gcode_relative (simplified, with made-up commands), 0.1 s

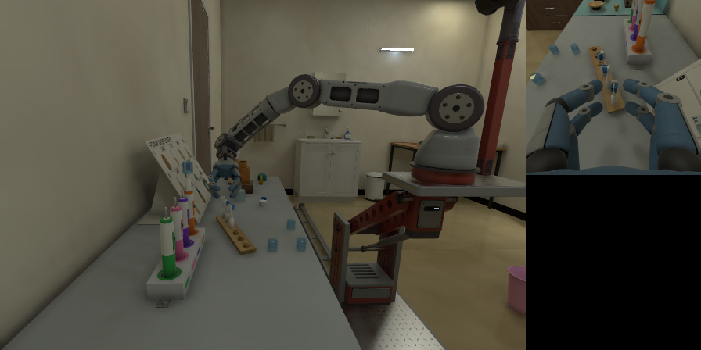R 99 -650 94, 85 2 -53, 3 -100 0, 27, tips 18 -22 147, 18 21 147, -18 25 147, -18 -24 147. Camera 1013 -575 347, -98 6 -21, 5 100 2

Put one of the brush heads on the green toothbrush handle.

G91 G1 X7.1 Y-0.1 Z-3.8 A0.0 B0.0 C0.0 S16.6
M100 (thumb) 0.0 1.5 0.0
M100 (index) 0.0 -1.5 0.0
M100 (middle) 0.0 -1.5 0.0
M100 (ring) 0.0 1.3 0.0
